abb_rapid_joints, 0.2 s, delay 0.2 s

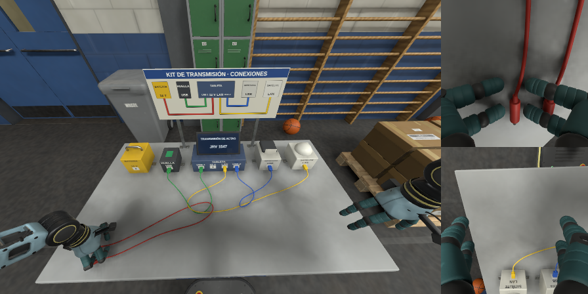R joints 97 115 -95 133 89 -93 -72, 281 -430 204, 1 0 -100, 0 100 0, 112, tips 19 -66 131, 19 66 131, -19 67 131, -19 -66 131. L joints 75 98 -119 118 68 -51 53, 267 428 -8, 0 0 -100, -90 -44 0, 21, tips 19 18 108, 19 -19 108, -19 -19 108, -19 18 108. Torso joints 734. Base. Camera 132 -3 638, 72 -1 -70, -1 -100 0
T_ROB_R: MoveAbsJ [97.1,114.6,-95.0,132.8,88.8,-92.8,-71.5], vmax, fine, tool0;
T_ROB_R: g_MoveTo 111.7;
T_ROB_R: Set_thumb [19.0,-66.0,131.1];
T_ROB_R: Set_index [18.6,65.7,131.2];
T_ROB_R: Set_middle [-18.6,66.6,130.7];
T_ROB_R: Set_ring [-18.6,-65.7,131.0];
T_ROB_L: MoveAbsJ [74.7,98.1,-119.2,117.9,67.8,-50.7,53.3], vmax, fine, tool0;
T_ROB_L: g_MoveTo 20.6;
T_ROB_L: Set_thumb [18.6,18.2,108.1];
T_ROB_L: Set_index [18.6,-18.6,107.9];
T_ROB_L: Set_middle [-18.6,-18.7,108.0];
T_ROB_L: Set_ring [-18.6,18.3,108.1];
Set_torso [734.3];
Set_base [0.0,0.0,0.0];

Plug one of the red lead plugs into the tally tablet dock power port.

T_ROB_R: MoveAbsJ [97.2,114.5,-94.9,132.8,88.9,-92.9,-71.3], vmax, fine, tool0;
T_ROB_R: Set_index [18.6,65.6,131.6];
T_ROB_R: Set_middle [-18.6,66.5,130.8];
T_ROB_R: Set_ring [-18.6,-66.0,131.5];
T_ROB_L: MoveAbsJ [74.4,97.4,-119.7,117.3,67.7,-50.1,53.6], vmax, fine, tool0;
T_ROB_L: g_MoveTo 10.5;
T_ROB_L: Set_thumb [18.6,12.5,109.2];
T_ROB_L: Set_index [18.6,-13.0,109.0];
T_ROB_L: Set_middle [-18.6,-13.1,109.1];
T_ROB_L: Set_ring [-18.6,12.7,109.2];
Set_base [-0.1,0.0,0.0];
